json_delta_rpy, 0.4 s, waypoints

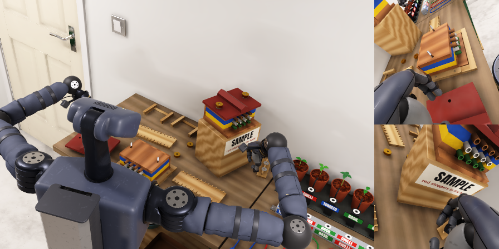R 464 -406 142, 0 0 -100, 90 43 0, 12, tips 17 26 106, 18 64 107, 7 44 74, -10 40 65, -21 39 59. L 497 230 99, -5 -1 -100, -2 100 -1, 43, tips 15 -18 124, 24 -76 125, 6 -76 125, -10 -40 66, -21 -39 60. Base. Camera -672 -394 1153, 78 17 -61, 26 -96 7

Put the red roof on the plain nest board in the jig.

{"right": {"position": {"x": 107.3, "y": -53.2, "z": -80.0}, "rotation": {"roll": -0.4, "pitch": 0.0, "yaw": 2.5}, "thumb": {"thumb_x": 0.3, "thumb_y": 0.9, "thumb_z": 0.3}, "index": {"index_x": -0.1, "index_y": 2.0, "index_z": 0.5}, "middle": {"middle_x": 0.0, "middle_y": 0.1, "middle_z": 1.1}, "ring": {"ring_x": -0.1, "ring_y": 0.1, "ring_z": 1.1}, "little": {"little_x": 0.3, "little_y": 0.0, "little_z": 0.4}}, "left": {"position": {"x": 7.6, "y": 33.0, "z": -24.0}, "rotation": {"roll": 0.4, "pitch": -2.9, "yaw": -10.2}, "thumb": {"thumb_x": -0.1, "thumb_y": 0.1, "thumb_z": 0.0}, "index": {"index_x": 0.1, "index_y": 0.5, "index_z": 0.1}, "middle": {"middle_x": 0.0, "middle_y": 0.6, "middle_z": -0.5}, "ring": {"ring_x": -0.1, "ring_y": -0.2, "ring_z": -0.7}, "little": {"little_x": 0.4, "little_y": -0.1, "little_z": 0.3}}}
